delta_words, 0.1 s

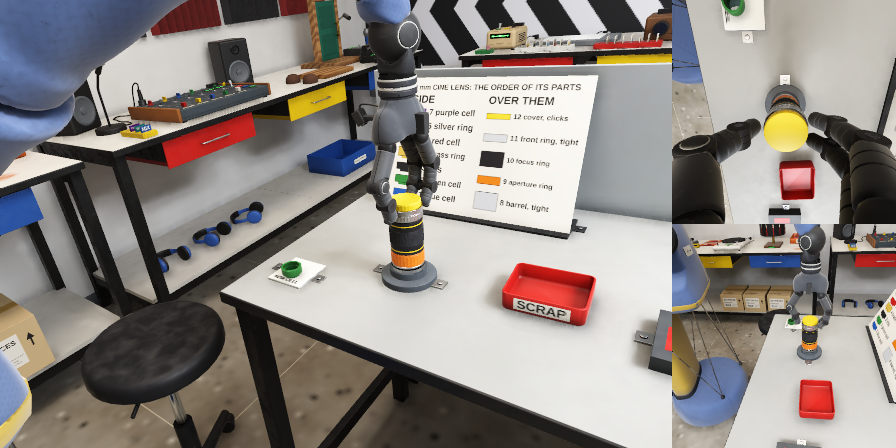R 77 318 729, 0 100 0, 65 1 76, 61, tips 0 -42 176, 15 41 178, -15 41 178. Camera 468, -5 43 90, 99 12 0

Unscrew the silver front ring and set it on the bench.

R down 1 away 1 ccw 1 close 13t500509500i500491500m500491500
